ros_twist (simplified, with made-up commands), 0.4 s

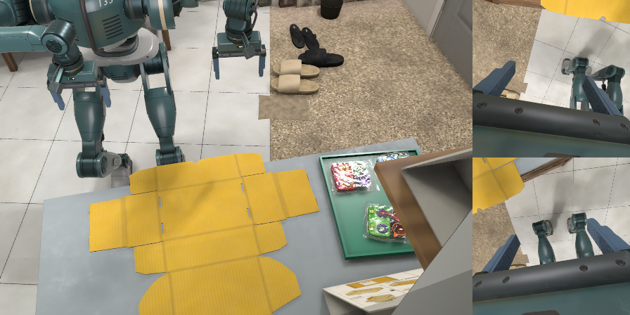R 415 10 990, 0 0 -100, 0 -100 0, 110. L 334 423 993, 0 0 -100, 0 -100 0, 110. Base. Camera 1285 348 1824, -62 4 -79, 8 100 -1

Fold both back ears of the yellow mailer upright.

right_twist: {linear: {x: 0.000, y: 0.000, z: 0.000}, angular: {x: 0.00, y: 0.00, z: 0.00}}
right_gripper: {position: 0.110}
left_twist: {linear: {x: 0.000, y: 0.000, z: 0.000}, angular: {x: 0.00, y: 0.00, z: 0.00}}
left_gripper: {position: 0.110}
cmd_vel: {linear: {x: 0.063, y: 0.094}, angular: {z: 0.050}}
